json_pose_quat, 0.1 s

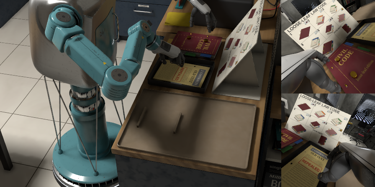R 436 -21 103, 2 33 -94, 100 -6 0, 37, tips 15 11 124, 15 82 126, 6 43 74. L 481 333 75, -1 -11 -99, -97 25 -2, 83, tips 15 2 125, 23 -94 128, 6 -98 125. Base. Camera 806 -1446 1143, -27 73 -63, 95 30 -5
{"right": {"position": [0.436, -0.021, 0.103], "rotation": [0.113, -0.717, -0.677, -0.122], "gripper": 0.037, "thumb": [0.015, 0.011, 0.124], "index": [0.015, 0.082, 0.126], "middle": [0.006, 0.043, 0.074]}, "left": {"position": [0.481, 0.333, 0.075], "rotation": [0.039, 0.611, -0.789, 0.043], "gripper": 0.083, "thumb": [0.015, 0.002, 0.125], "index": [0.023, -0.094, 0.128], "middle": [0.006, -0.098, 0.125]}, "base": [0.000, 0.000, 0.000]}

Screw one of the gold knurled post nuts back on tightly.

{"right": {"thumb": [0.016, 0.011, 0.124], "index": [0.015, 0.083, 0.126], "middle": [0.006, 0.044, 0.074]}, "left": {"position": [0.485, 0.327, 0.074], "rotation": [0.033, 0.573, -0.818, 0.038], "gripper": 0.079, "thumb": [0.015, -0.001, 0.125], "index": [0.023, -0.100, 0.126], "middle": [0.006, -0.093, 0.125]}}
